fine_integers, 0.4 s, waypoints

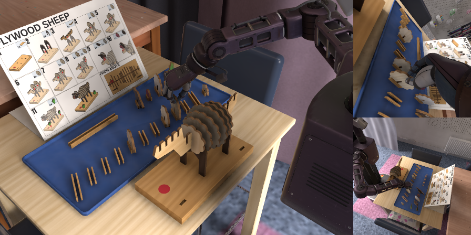R 540 -133 75, 22 -11 -97, 47 88 0, 2, tips 13 33 104, 18 47 104, 3 47 102, -8 34 55, -18 33 50. Base. Camera -8 492 712, 50 -57 -65, -75 -66 0
54039,-13257,7508,6973,28177,-824,197,1279,3270,10420,1757,4724,10397,348,4732,10234,-829,3381,5546,-1810,3274,4998,0,0,0

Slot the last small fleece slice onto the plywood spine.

53234,-13152,10848,6593,28268,-861,0,1468,4158,10112,1724,4263,10214,353,4394,10066,-830,3410,5566,-1799,3291,5024,-1,5,1
